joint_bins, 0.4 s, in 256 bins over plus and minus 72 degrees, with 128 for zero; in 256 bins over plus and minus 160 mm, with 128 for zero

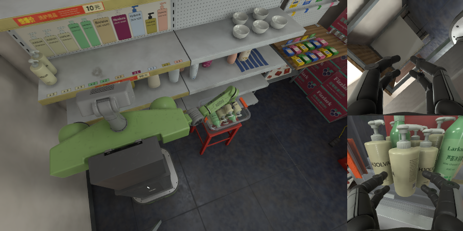R joints 78 17 49 40 42 -109 -133, 236 -767 721, 18 -24 -95, 0 97 -25, 74, tips 18 -45 147, 18 45 147, -18 45 147, -18 -45 147. L joints 1 -26 27 32 113 145 -107, -66 234 467, -97 14 -19, 4 -71 -71, 20, tips 18 18 146, 18 -18 147, -18 -18 147, -18 18 147. Torso joints 524. Base. Camera -298 -112 1863, 44 -16 -88, -34 -94 0

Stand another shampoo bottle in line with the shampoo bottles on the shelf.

127 133 117 125 121 140 122 150 128 128 128 128 128 128 128 128 128 128 128 128 128 128 128 128 128 128 128 39 128 128 128 128 128 128 128 128 128 128 128 128 128 128 128 128
